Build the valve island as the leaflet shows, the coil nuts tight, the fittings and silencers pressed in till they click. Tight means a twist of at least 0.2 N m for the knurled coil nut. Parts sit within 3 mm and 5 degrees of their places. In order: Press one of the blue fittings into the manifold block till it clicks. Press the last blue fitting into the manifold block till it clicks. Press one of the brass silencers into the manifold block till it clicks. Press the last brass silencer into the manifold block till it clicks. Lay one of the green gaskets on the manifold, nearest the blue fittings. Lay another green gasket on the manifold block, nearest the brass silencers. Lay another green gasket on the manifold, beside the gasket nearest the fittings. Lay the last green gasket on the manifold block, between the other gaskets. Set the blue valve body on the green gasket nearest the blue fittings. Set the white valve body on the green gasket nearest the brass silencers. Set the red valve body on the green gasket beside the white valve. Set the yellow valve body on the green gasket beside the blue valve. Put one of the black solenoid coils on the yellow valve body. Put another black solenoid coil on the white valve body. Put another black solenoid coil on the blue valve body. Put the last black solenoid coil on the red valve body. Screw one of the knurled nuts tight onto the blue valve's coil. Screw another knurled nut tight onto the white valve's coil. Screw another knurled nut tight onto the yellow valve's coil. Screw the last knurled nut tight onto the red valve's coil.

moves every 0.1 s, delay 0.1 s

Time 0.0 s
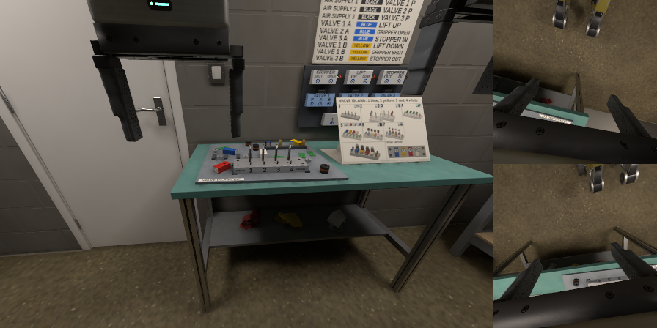C525 R569502311500600500401500485110e595476251 L481514300500600500401500485110e424477260 E492525

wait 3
Re502497499 L500501500e498497501
R500501500 Le497495501
Re504495499 Le497493501
Re504494499 Le497493501
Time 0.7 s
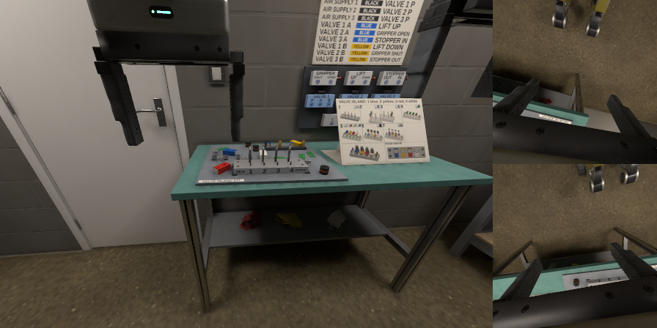C525 R569504311500600500401500485110e596477250 L481516300500600500401500485110e423478261 E492525

Re505492499 Le497491501
Re506491499 Le496490502
Re506490499 Le496489502
Re506489499 Le496488502
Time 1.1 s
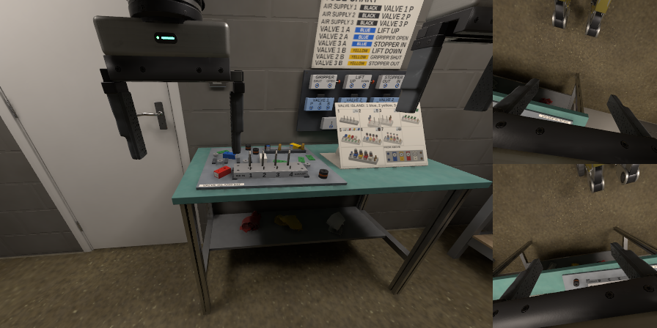C525 R569508311500600500401500485110e597478250 L481520300500600500401500485110e422479261 E492525

Re507488499 Le496487503
Re507488499 Le496486503
Re507487499 Le496485503
Re507486499 Le496485504
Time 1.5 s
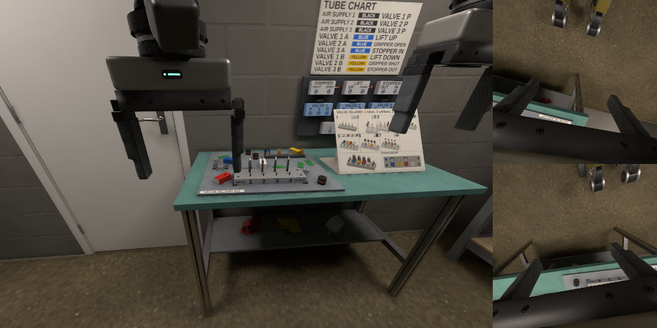C525 R569515311500600500401500485110e600480249 L481527300500600500401500485110e420480262 E492525

Re508486500 Le496484504
Re508486500 L500501500e497484504
Re507486501 Le497484505
Re506485501 Le498484505
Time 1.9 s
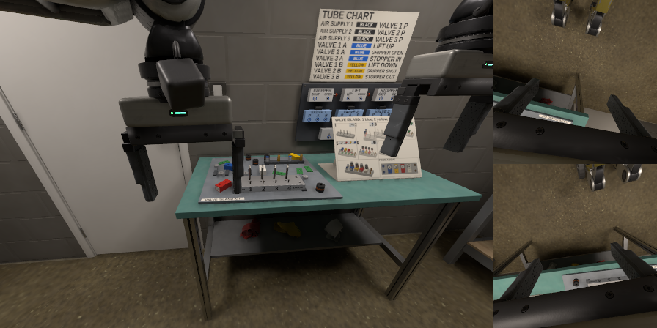C525 R569525311500600500401500485110e604482249 L481538300500600500401500485110e418482265 E492525

Re506485501 Le498484505
Re506486501 Le498484505
Re506486502 Le499484505
Re506486502 Le499485505
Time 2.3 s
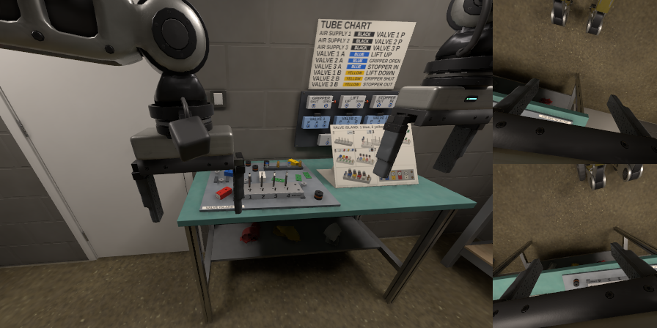C525 R569534311500600500401500485110e607485250 L481547300500600500401500485110e418484267 E492525

Re505486502 Le499485506
Re505485502 Le500485506
Re505485502 Le500484506
Re504485503 Le501484506
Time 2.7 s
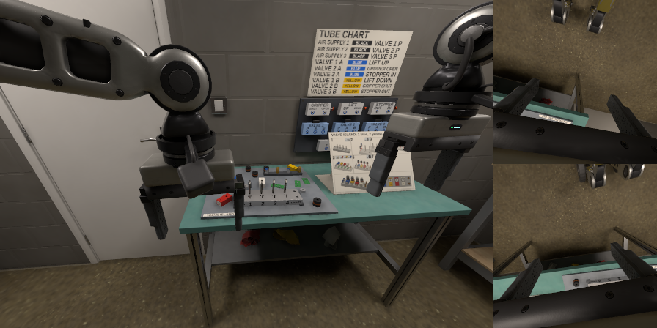C525 R569544312500600500401500485110e609488251 L481556300500600500401500485110e418486269 E492525

Re504485503 Le501484506
Re504485503 L500500500e501485506
Re503485503 Le502485506
Re503485504 L500499500e502485506
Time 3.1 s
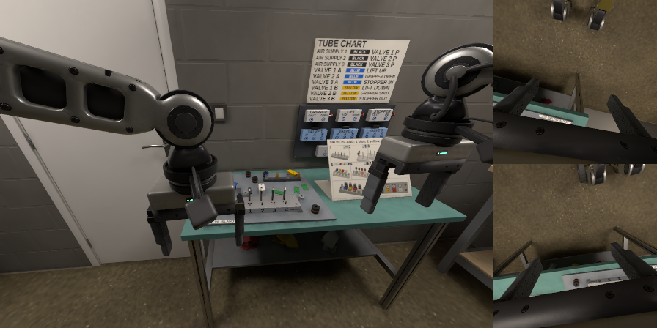C525 R569553312500600500401500485110e610490253 L481565300500600500401500485110e418488272 E492525

Re503486504 Le502487506
R500499500e502488503 Le502489505
Re501491502 Le502492504
Re501493502 Le501493503
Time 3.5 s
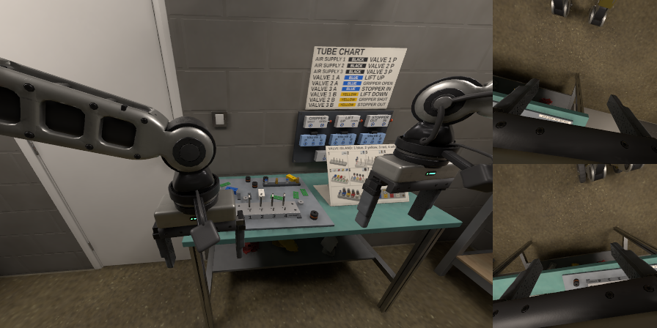C525 R569559312500600500401500485110e611493254 L481572300500600500401500485110e419491274 E492525

Re501494502 Le501494503
hold
Re501496501 Le501496502
L500499500
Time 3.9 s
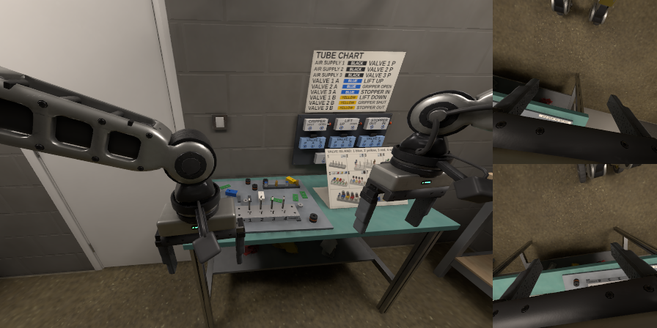C525 R569563312500600500401500485110e612493255 L481575300500600500401500485110e419492275 E492525

hold
hold
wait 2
L500499501
L501500504502502499500
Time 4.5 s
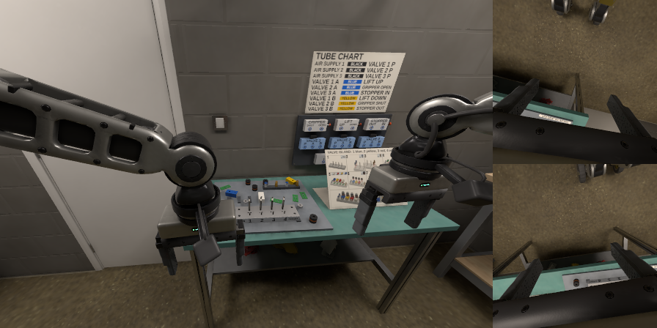C525 R569564312500600500401500485110e612494255 L481576300500600500401500485110e420493275 E492525

L502500508504505498500
L503499512506509497500
L505497516509511496500
L507496519512514496500e497498497
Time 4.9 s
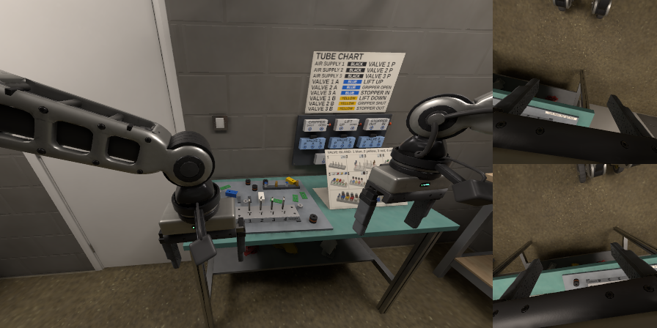C525 R569564312500600500401500485110e612494255 L482576303503600505400503493110e419493276 E492525

L508495523514517496500e496498497
L510492526516520495500e494500498
L511489527518523495500e492502497
L513486528521526496500e491502497
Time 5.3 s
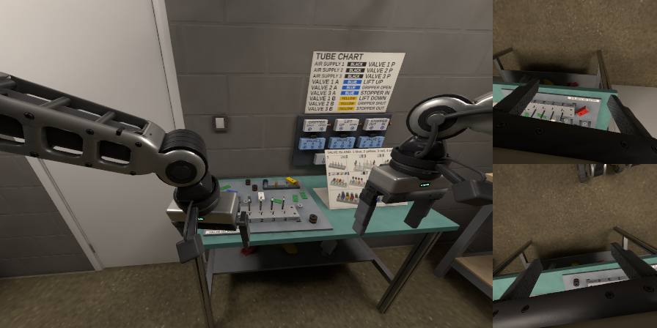C525 R569564312500600500401500485110e612494255 L486573315516595526403509524110e416494274 E492525

L516481528524529497500e491503497
L518477526526531499500e490502496
L519474523529533500500e490503496
L520470518532535502500e489503495
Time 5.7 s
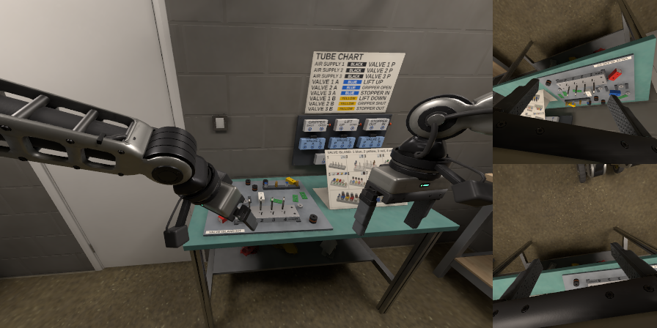C525 R569564311500600500401500485110e612494255 L494564327535581547425495566110e412495273 E492525

L521467512534537504500e488504495
L521465506537538506500e487504495
L521466498539538507500e487505495
L520468489541539509500
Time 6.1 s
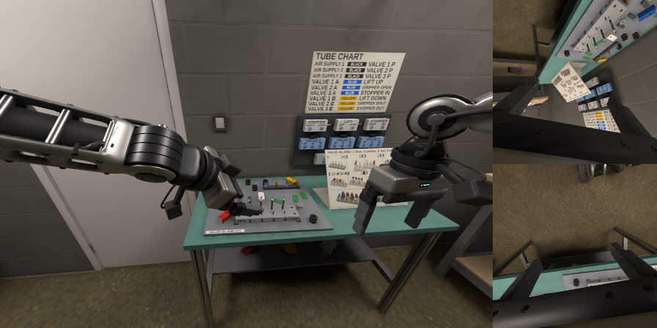C525 R569564312500600500401500485110e612494255 L502552331558559556465456582110e408496271 E492525

L518470482544539511500
L514474474546539511500
L510482467547540512500
L506489462548539513500
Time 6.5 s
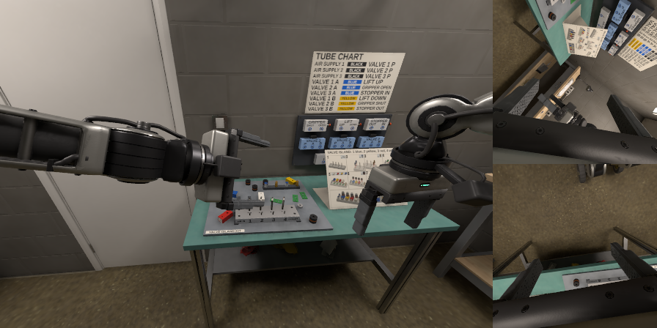C525 R569564312500600500401500485110e612494255 L509539323582535544516410542110e402498268 E492525

L501497459548538514500
L495506457548539514500
L488514458547539514500
L482521461546539514500
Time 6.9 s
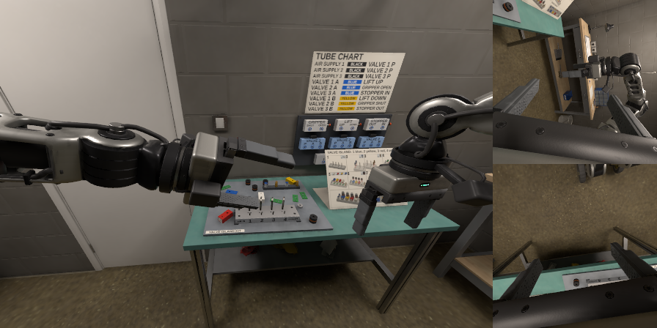C525 R569564312500600500401500485110e612494255 L510537305594532514535417456110e397501265 E492525

L476527465544538514500
L471531470541538514500
L466533476538538515500
L462534482536537515500
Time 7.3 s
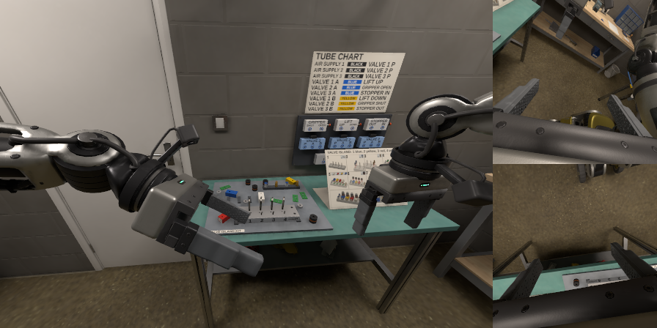C525 R569564312500600500401500485110e612494255 L498550288583554486497479402110e390505261 E492525

L458534488533535516500
L456532494529534517500
L455529499526532517500
L456526503523530517500
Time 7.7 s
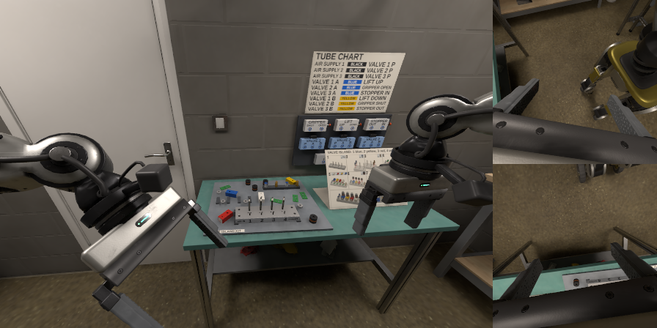C525 R569564312500600500401500485110e612494255 L482563284561577480452516413110e388506258 E492525

L457521506519528517500e494505495
L458517508516525516500e494506495
L461513509514522515500e495504495
L465510509512520515500e496503496
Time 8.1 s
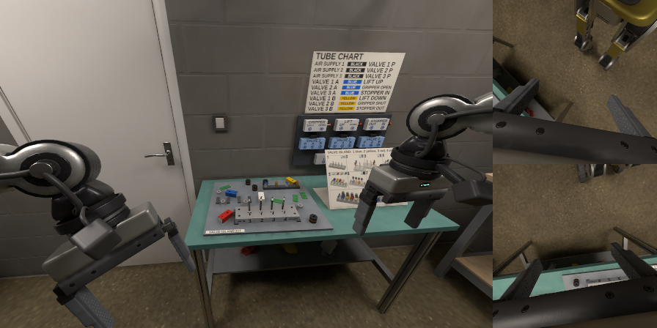C525 R569564311500600500401500485110e612494255 L462573286532594487417521448110e385509255 E492525

L469507509509517514500e498503498
L473504508507514512500
L477503507506511510500
L482502505504508508500
